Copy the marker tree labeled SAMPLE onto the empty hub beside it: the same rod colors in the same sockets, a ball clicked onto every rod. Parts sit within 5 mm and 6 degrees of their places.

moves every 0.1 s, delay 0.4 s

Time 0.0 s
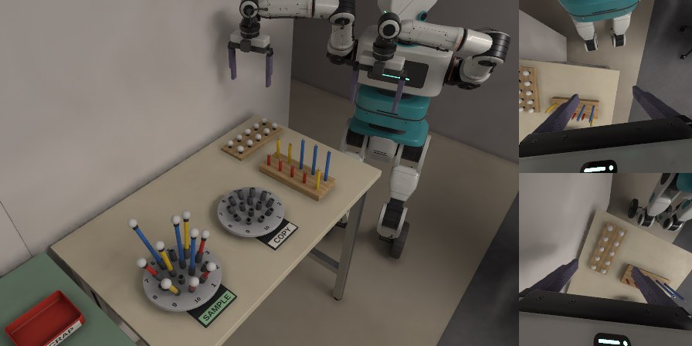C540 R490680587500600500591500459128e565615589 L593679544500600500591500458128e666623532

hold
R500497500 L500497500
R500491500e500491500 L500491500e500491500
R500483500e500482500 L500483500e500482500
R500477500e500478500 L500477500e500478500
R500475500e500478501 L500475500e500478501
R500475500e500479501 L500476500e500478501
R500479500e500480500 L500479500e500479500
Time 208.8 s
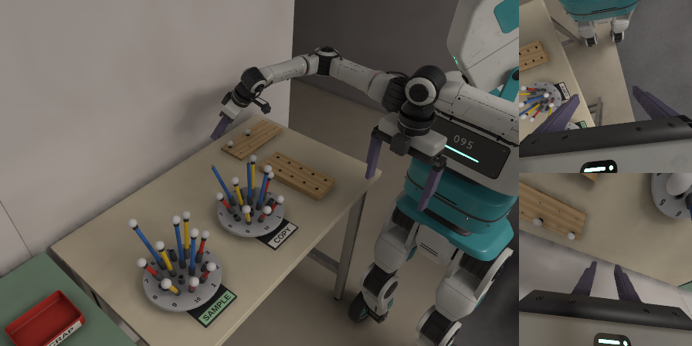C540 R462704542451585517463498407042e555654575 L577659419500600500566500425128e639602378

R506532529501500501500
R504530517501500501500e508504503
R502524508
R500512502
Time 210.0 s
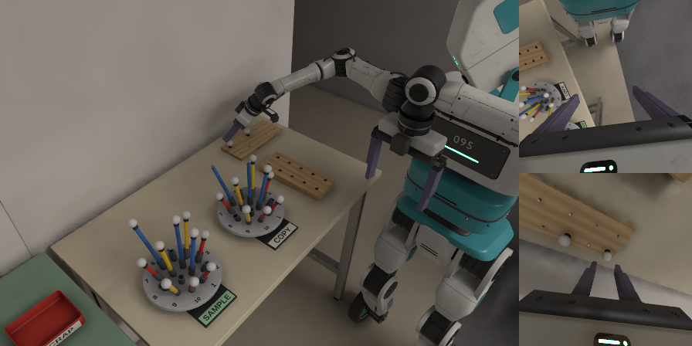C540 R468729571447582521463500407042e572659584 L577659419500600500566500425128e639603378

hold
hold
R501501500500500500460
R500501500500500500460
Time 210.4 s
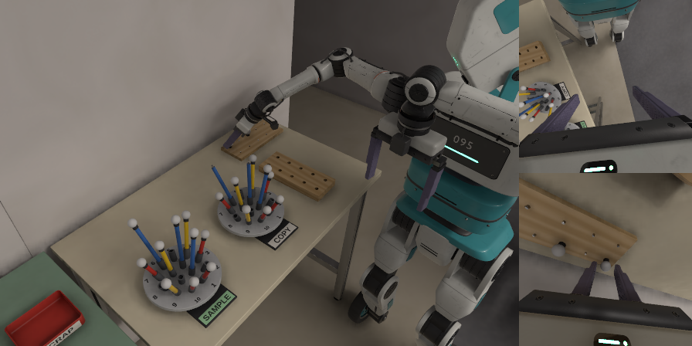C540 R467737571447582521463500407042e570658583 L577659419500600500566500425128e639603378

R500500500500500500460
hold
R500500500500500500476
hold
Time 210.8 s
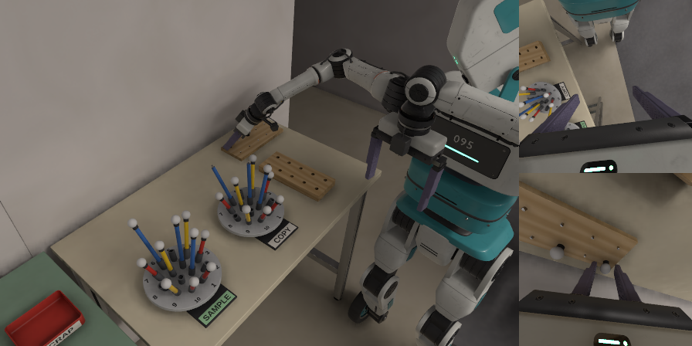C540 R468738571447582521463500407042e570659583 L577659419500600500566500425128e639602378

R500500500
hold
hold
hold
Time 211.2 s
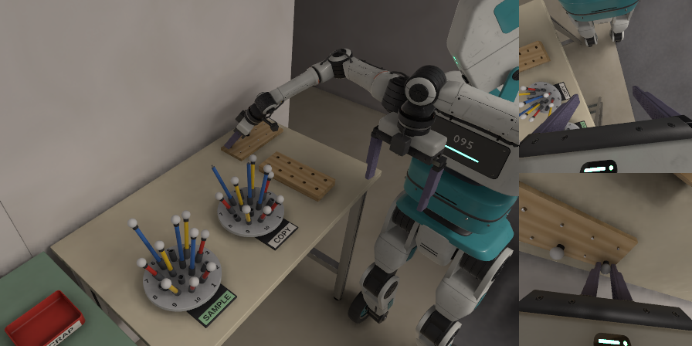C540 R468738571447582521463500407023e570659583 L577659419500600500566500425128e639602378

hold
R500489500
R500476498
R499465492500500499500
R497460484499500497500e495499498
R495462474498500495500e486498494
R494467465498500494500e476495489
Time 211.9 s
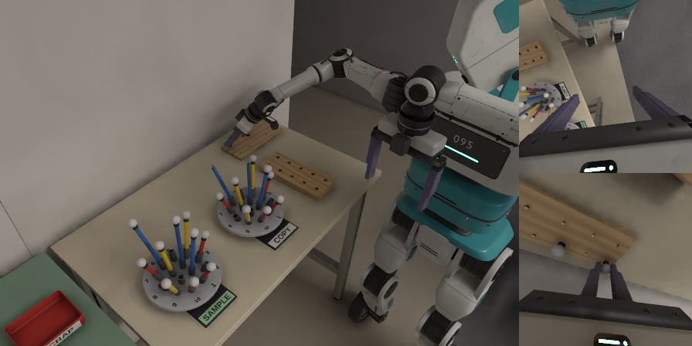C540 R467735571447582521463500407023e571659583 L577659419500600500566500425128e639602378

R494470459498500494500
R493471458498500494500
R493473458497500493500
R493474456497500493500
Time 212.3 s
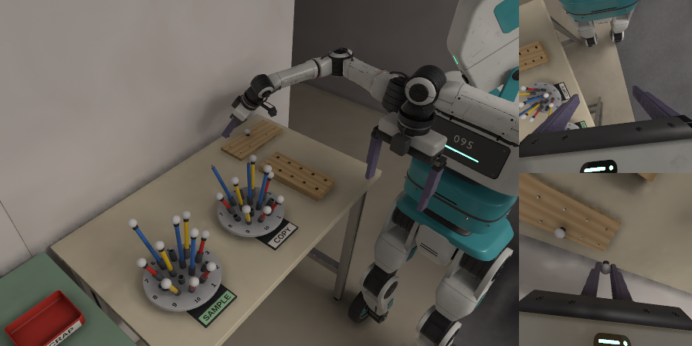C540 R466719562451585519463499407023e569658582 L577659419500600500566500425128e639602378

R493477454497500493500
R493479454497500493500
R493482453497500493500
R493484452497500493500
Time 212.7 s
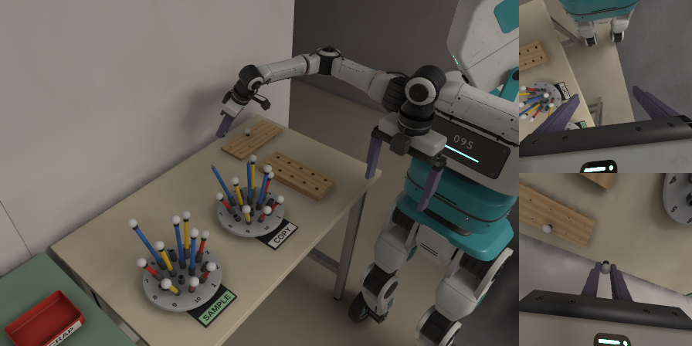C540 R464706544459590516463500407023e556654575 L577659419500600500566500425128e639602378

R492487451497500492500
R492489450497500492500e475481456
R493491451497500493500e479484456
R494492455497500494500
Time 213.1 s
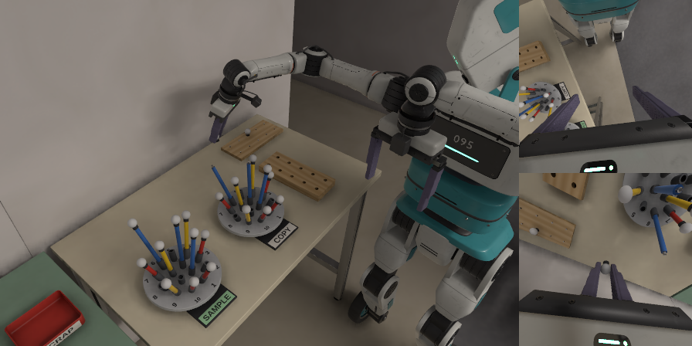C540 R461697523470595512463500407023e542647562 L577659419500600500566500425128e639602378

R498501467497500496500
R502508480498500498500
R502507492
hold
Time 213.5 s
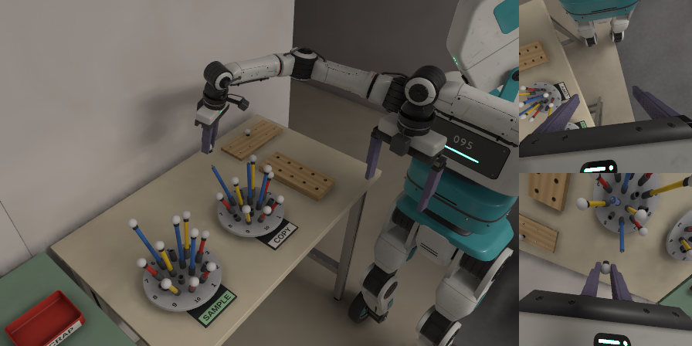C540 R458693502482598508463500407023e531640543 L577659419500600500566500425128e639603378

hold
hold
R502504500
R504508499
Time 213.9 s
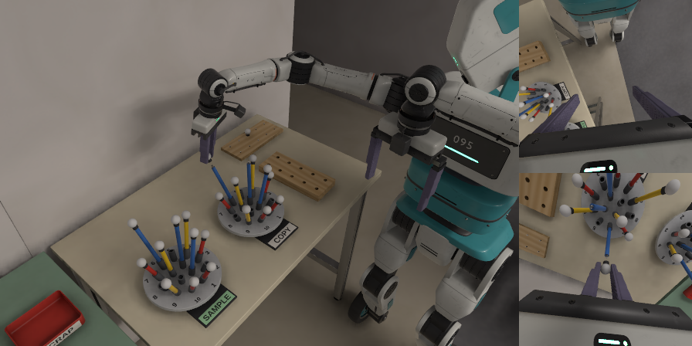C540 R458695494485599506463499407023e528640535 L577659419500600500566500425128e639603378

R504508499
R502506499
R502505499
R502504499
R501502500
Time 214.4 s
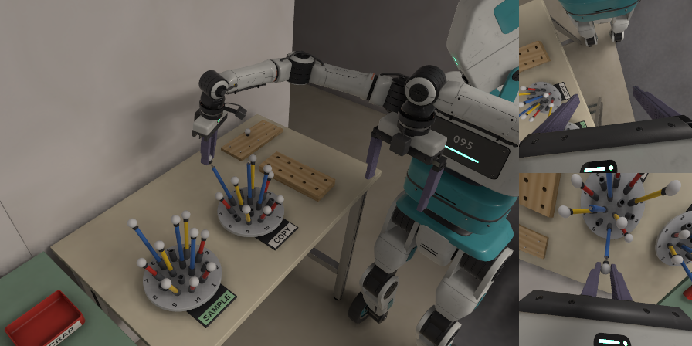C540 R459696494484599506463499407023e528640536 L577659419500600500566500425128e639603378

hold
hold
R502504499
R503507498
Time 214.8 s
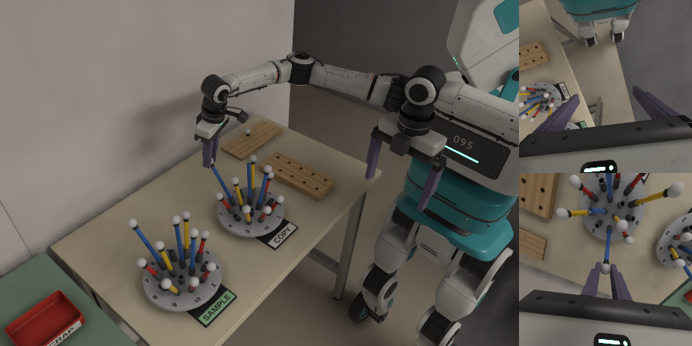C540 R460699493484599506463499407023e529641536 L577659419500600500566500425128e639603378

R503508498
R504510499501500499500
hold
R503510500
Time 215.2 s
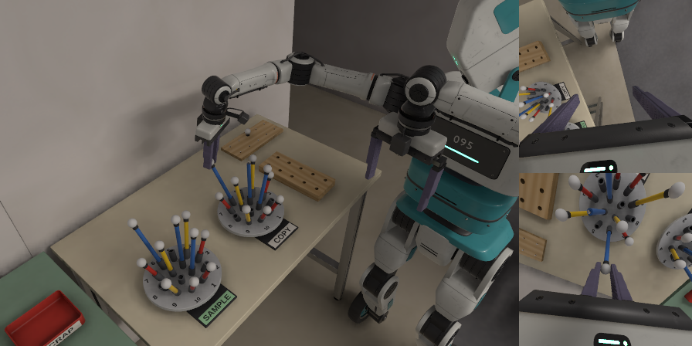C540 R460700493484599505463499407023e529641537 L577659419500600500566500425128e639603378

hold
hold
R501505500
R500502501500499497519
R500501501
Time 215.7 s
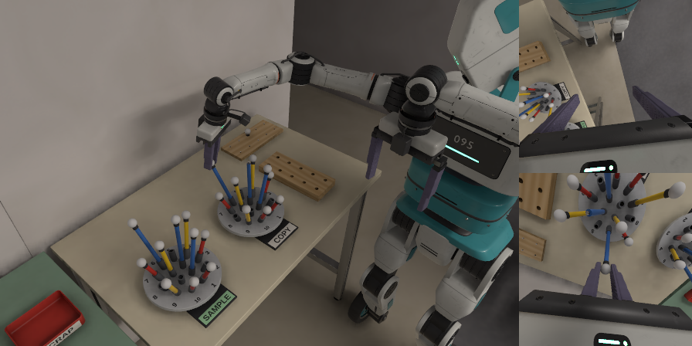C540 R461700493483598506462499407023e529642537 L577659419500600500566500425128e639603378

R500501500500500499500
R501500500
hold
hold
R499498501
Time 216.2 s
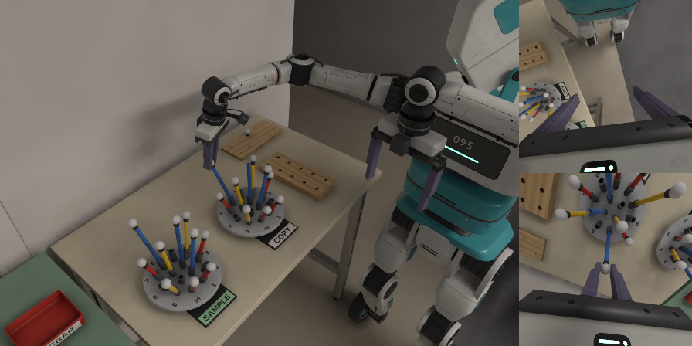C540 R460700493485599506463500407023e528642536 L577659419500600500566500425128e639603378

R495490502
R491480504
R488472508
R488471514500501501500
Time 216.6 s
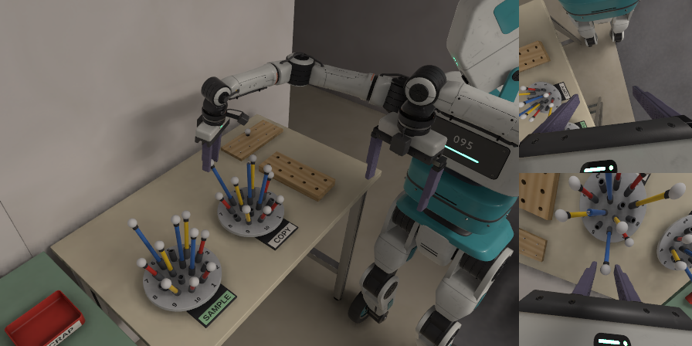C540 R461700493485599506463500407042e528642536 L577659419500600500566500425128e639603378

R496484529500503501500
R506501543501504501500
R512513549501504500500
R515519547500504500500
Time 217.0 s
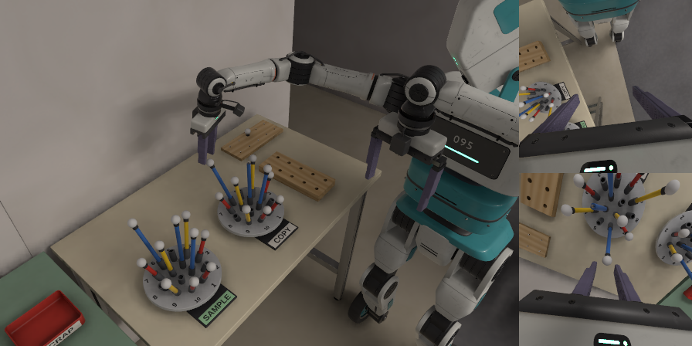C540 R457692495485599506463500407042e528639533 L577659419500600500566500425128e639603378

R516521546500504501500
R516521546501505501500
R516520547501505500500
R516521546500504500500
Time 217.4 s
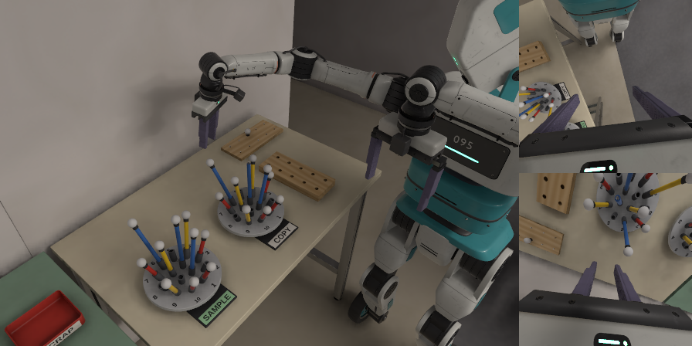C540 R459691514485599507458500409042e534642549 L577659419500600500566500425128e639603378

R516521546500504500500
R516521546500505500500
R516520546501505500500
R516521547501504500500
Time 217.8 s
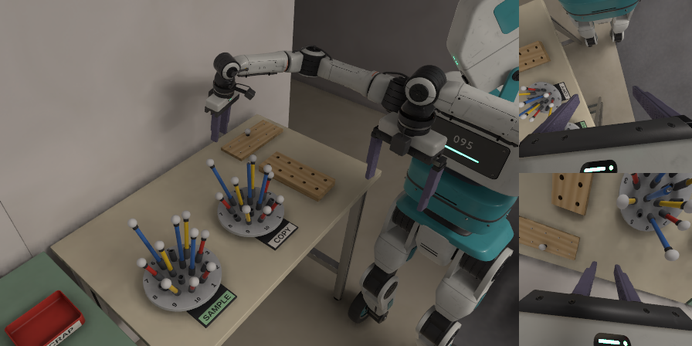C540 R465699532484598509452500412042e541647561 L577659419500600500566500425128e639603378

R516521546500504500500e525512517
R517521546500505500500e526513516
R516520546501505501500e525512514
R516520547501504501500
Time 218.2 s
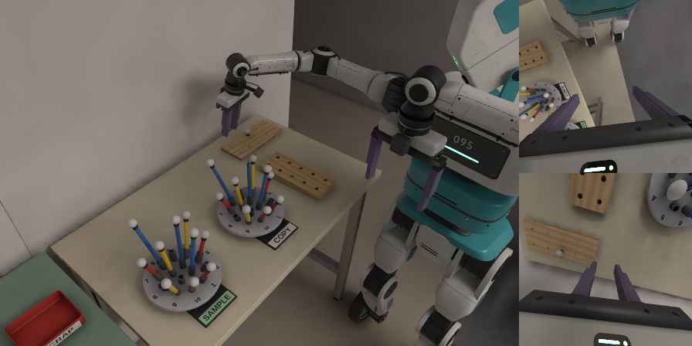C540 R472709552484598510446500416042e552652572 L577659419500600500566500425128e639603378

R515520545501504500500
R514520541501504500500
R510520529500503501500
R506518516e507505503
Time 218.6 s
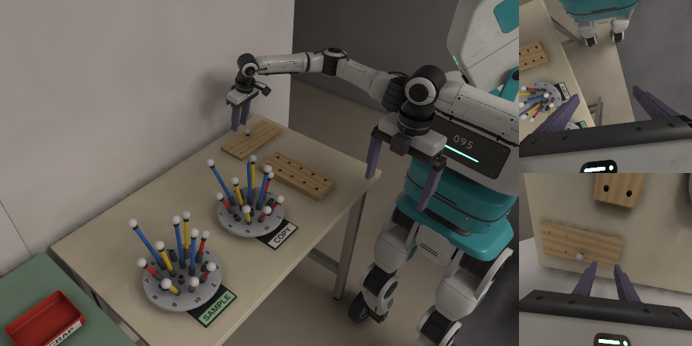C540 R479718572484598512441500420042e563657579 L577659419500600500566500425128e639602378

R502511506e501506500
R500504501e501502500
Re499499500
hold
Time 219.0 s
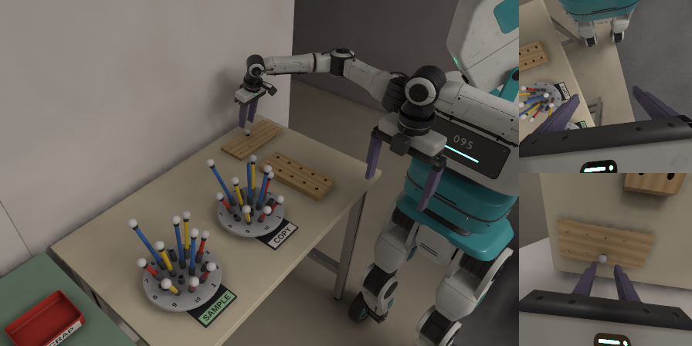C540 R485728590484598513436499423042e571659583 L577659419500600500566500425128e639603378

hold
R500510500
R500519500
R500522500
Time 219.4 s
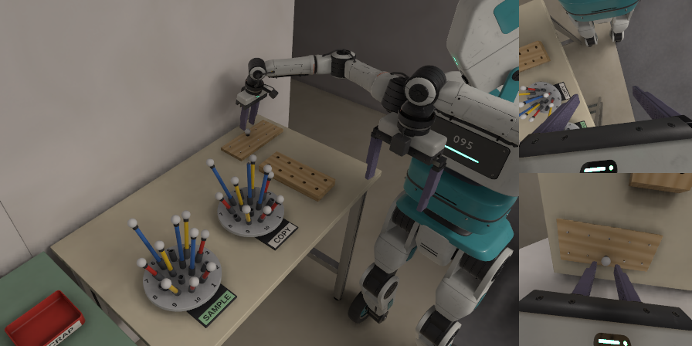C540 R485730591484598513436500423042e571660583 L577659419500600500566500425128e639603378

R500519500
R501511500
R501504500500501500500
hold
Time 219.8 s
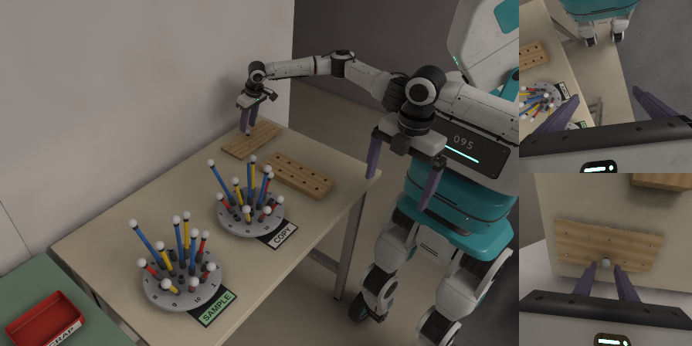C540 R485734591484598513436500423042e571660583 L577659419500600500566500425128e639602378

R500500500500500500460
R499500500500500500460
R500500500500500500460
hold
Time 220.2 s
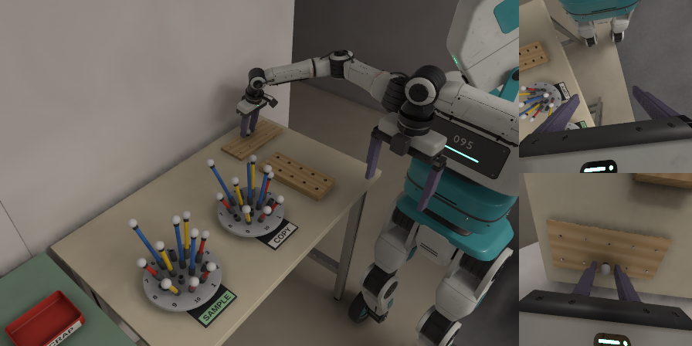C540 R485739591484598513436500423042e570660583 L577659419500600500566500425128e639602378

R500499500500500500461
hold
R500500500
hold
hold
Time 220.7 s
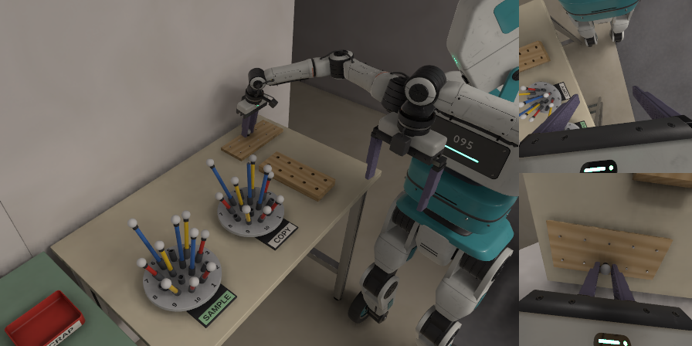C540 R485739591484598513436500423024e570660583 L577659419500600500566500425128e639602378

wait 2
R499488499e501503500
R498476497
R491469486500498500500
R483469473499497500500
R477470464498497500500
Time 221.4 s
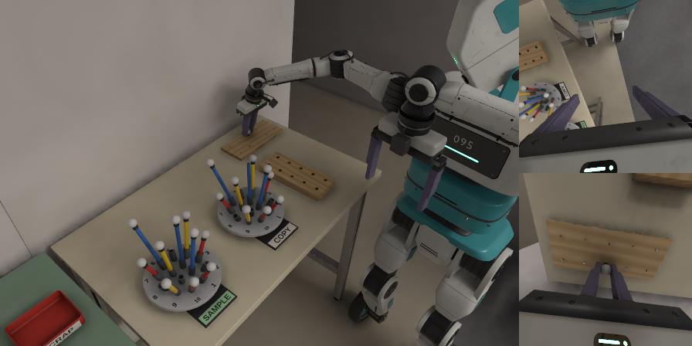C540 R485739591484598513436500423023e570660583 L577659419500600500566500425128e639602378

R475473461498497499500
R474475460498496500500
R474475459498496500500
R475474459498496500500
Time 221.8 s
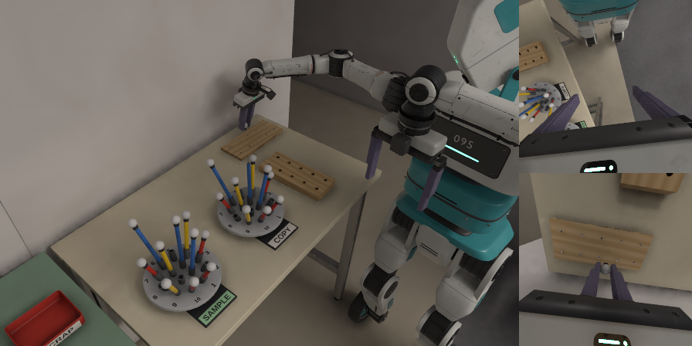C540 R481727585483598512438499422023e568659582 L577659419500600500566500425128e639602378

R475474458498496500500
R478475457498496501500
R484475455498496501500
R493476453498496501500
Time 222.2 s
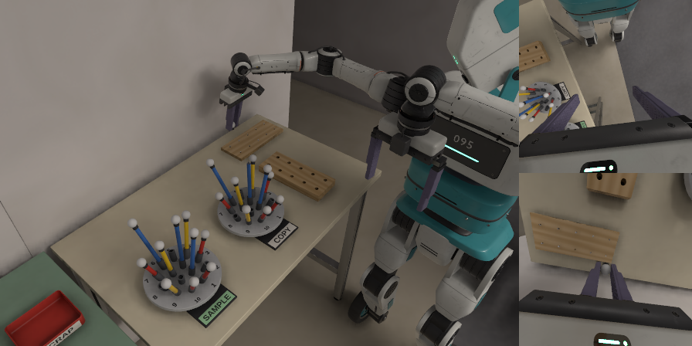C540 R470715567483598508442497419023e556653575 L577659419500600500566500425128e639602378

R501478452498495500500
R511482452497495500500
R520484453497495500500
R527487455497496500500
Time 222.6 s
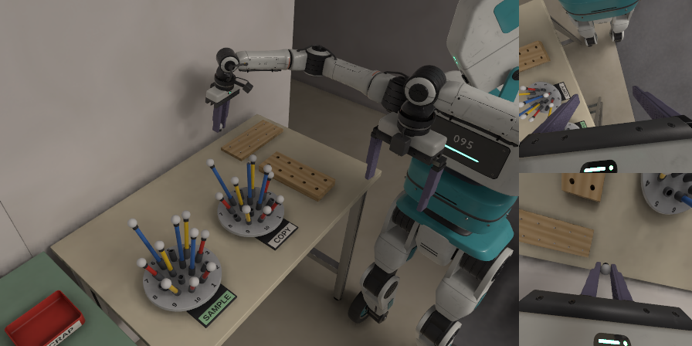C540 R461704548482598504447494415023e545649565 L577659419500600500566500425128e639602378

R530489456497496499500
R532490457497496499500
R532490457497496499500
R532491458497496499500e497493496 Le501500500
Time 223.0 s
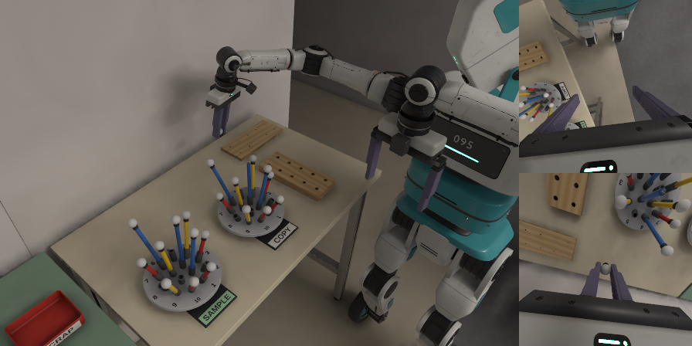C540 R466696527481598500453491412023e542647562 L577659419500600500566500425128e639602378

R529493461498496499500
R521500470498497500500
R513509481499498499500
R505508492
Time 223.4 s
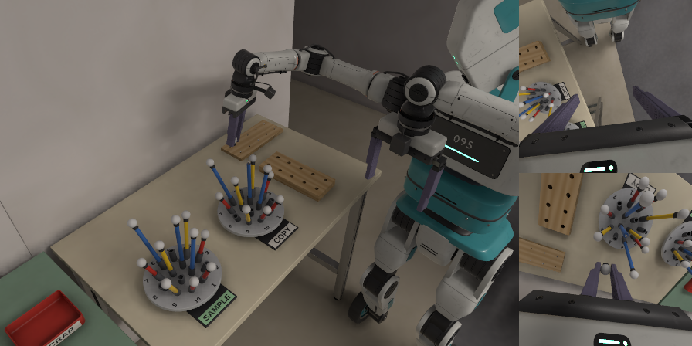C540 R479691508481598495458488410023e542647562 L577659419500600500566500425128e639602378

R501503498
R500500500499500500500
R500500500
hold
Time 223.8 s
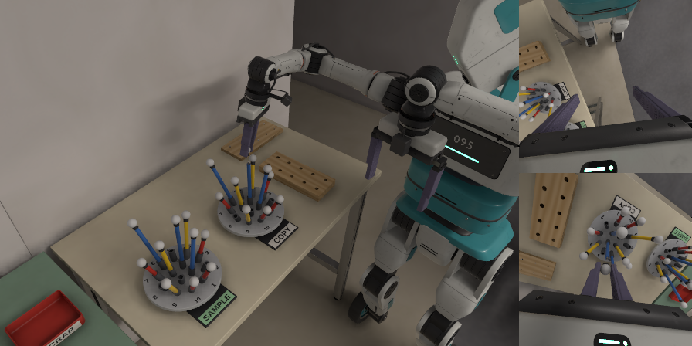C540 R489691495482598493463486408023e541645560 L577659419500600500566500425128e639602379

R501504499
R502507498
R502507498
R501506499
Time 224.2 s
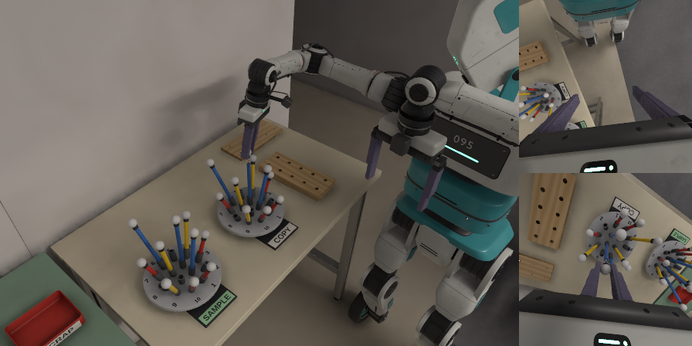C540 R489691494482598492463485408023e541645561 L577659419500600500566500425128e639602378

R500506499
R500505499
R500503500
hold
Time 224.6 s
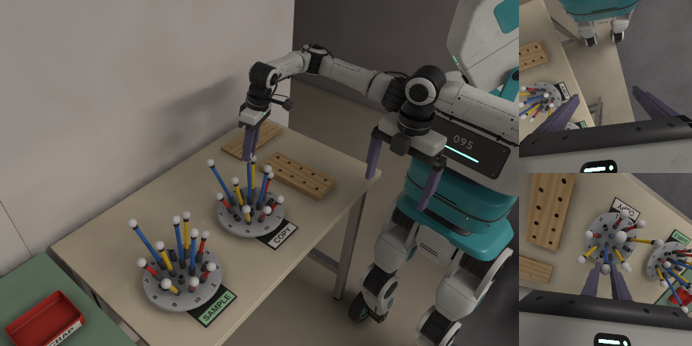C540 R490694494482598492463486408023e541645561 L577659419500600500566500425128e639602378

hold
hold
R500503499
R500507499
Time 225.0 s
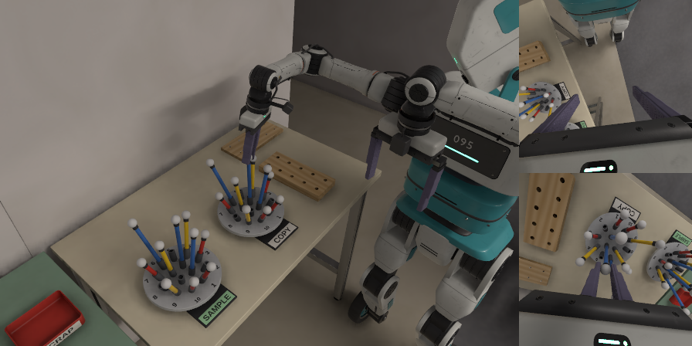C540 R490696493482598492463485408023e541646561 L577659419500600500566500425128e639602378

R501509499
R501511499
hold
hold
hold
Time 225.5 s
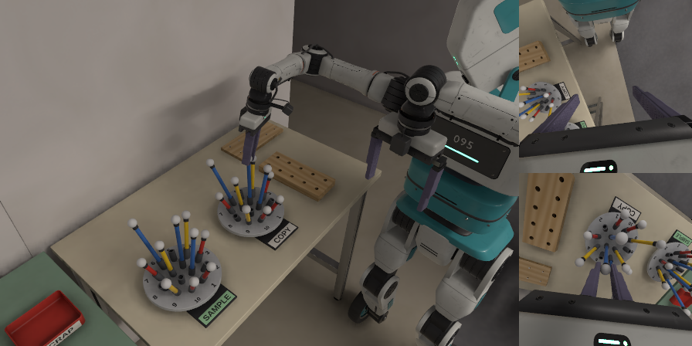C540 R490697493482598491463485408023e541646561 L577659419500600500566500425128e639602378

R501506501
R501502502501500499519
R500501501
hold
R500500500
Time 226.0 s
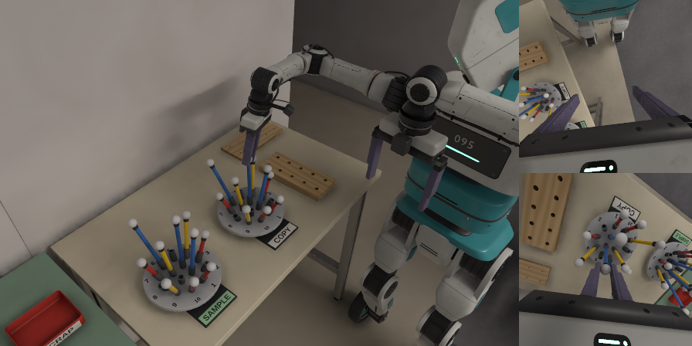C540 R490697493481598491463485408023e541646561 L577659419500600500566500425128e639602378

R500497500
R500489502
R500478503
R501469503
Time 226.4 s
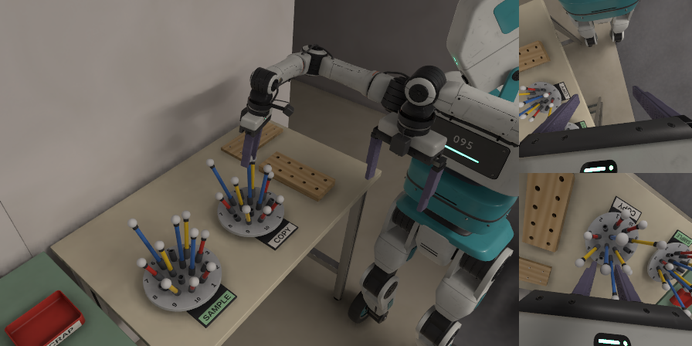C540 R490697493482598492463486408042e541646561 L577659419500600500566500425128e639602378

R504464499500500500538
R513467485
R521474471
R527483462
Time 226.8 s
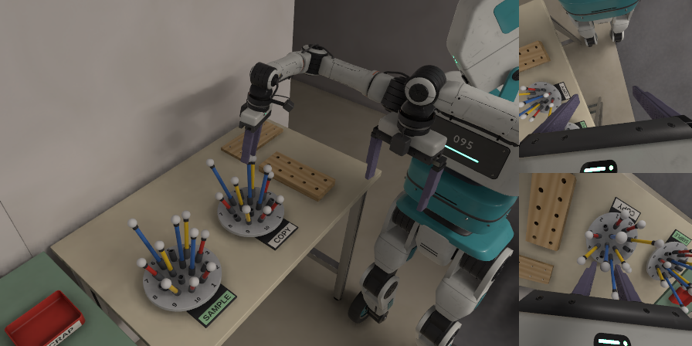C540 R490692494482598492463485408042e541645561 L577659419500600500566500425128e639602378

R529490459e489482478
R530493458
R530492457
R529493458
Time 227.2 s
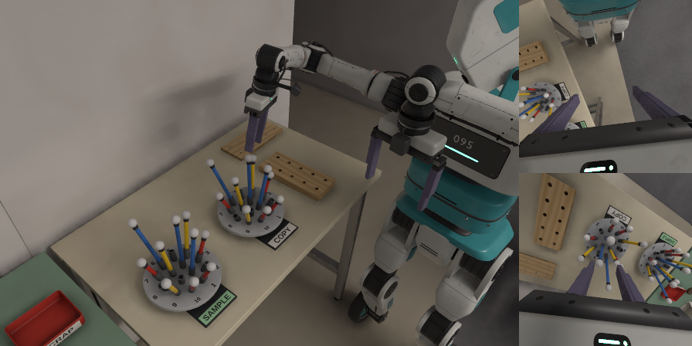C540 R495678488482598492463485408063e538641556 L577659419500600500566500425128e639602379

R526494461
R521495469
R515496479
R508498489
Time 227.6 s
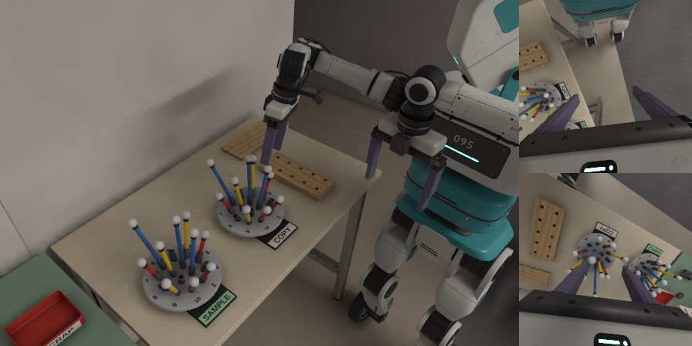C540 R509674470482598492462486408080e533633545 L577659419500600500566500425128e639602378

hold
hold
hold
hold
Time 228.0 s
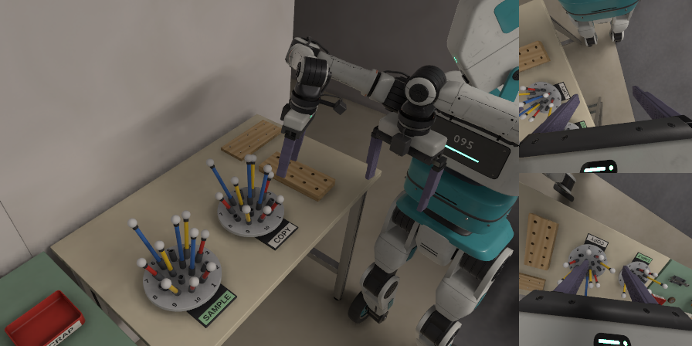C540 R518672456482598492462486408080e530628533 L577659419500600500566500425128e639602378

hold
hold
hold
hold
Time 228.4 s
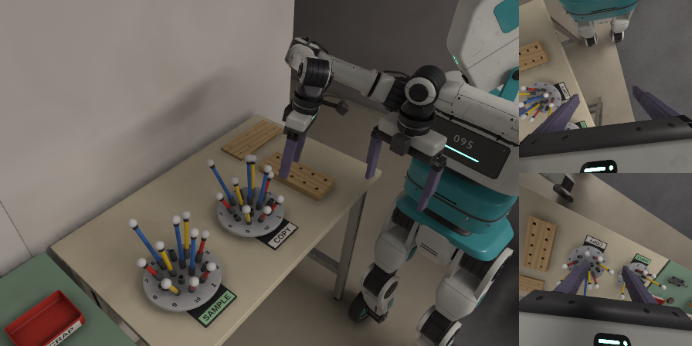C540 R519672455482598492463485408080e530628533 L577659419500600500566500425128e639602378

hold
hold
hold
hold
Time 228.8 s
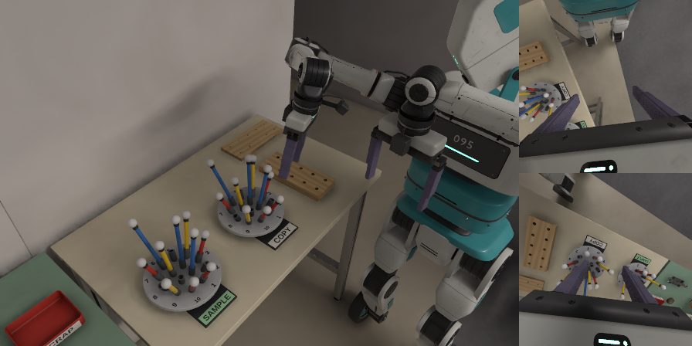C540 R519672455482598492463485408080e530628533 L577659419500600500566500425128e639602378

hold
hold
hold
hold
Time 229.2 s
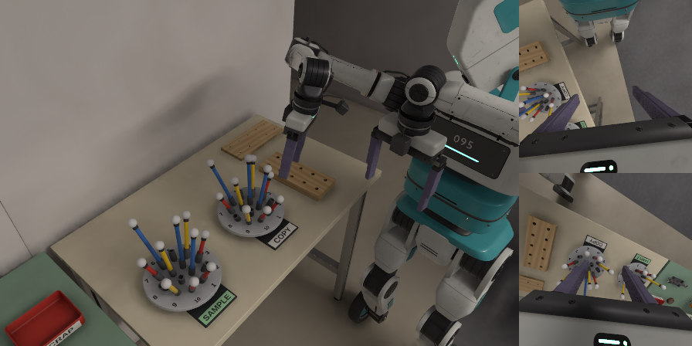C540 R519672455482598492463485408080e530628533 L577659419500600500566500425128e639602378

done
